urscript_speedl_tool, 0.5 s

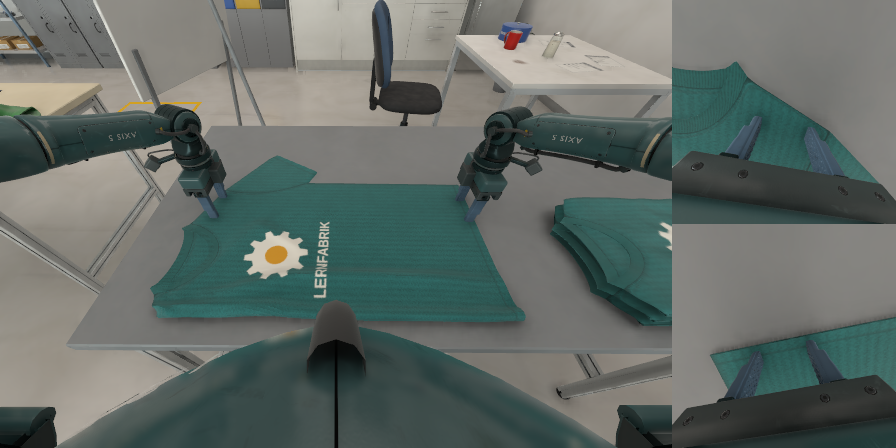R 320 444 448, 0 100 0, -1 0 -100, 61. L -297 444 460, 1 100 0, 1 0 100, 60. Base. Head 0 49. Camera 1262, 0 75 66, 100 0 0

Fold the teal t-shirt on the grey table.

speedl(in_tool([0.000, 0.001, 0.011, 0.00, 0.00, 0.00]), a=5) # right
rq_move(115) # right
speedl(in_tool([0.000, -0.001, 0.011, 0.00, 0.00, 0.00]), a=5) # left
rq_move(115) # left
set_base([0.000, 0.000, 0.000])
set_head([0.00, 0.00])
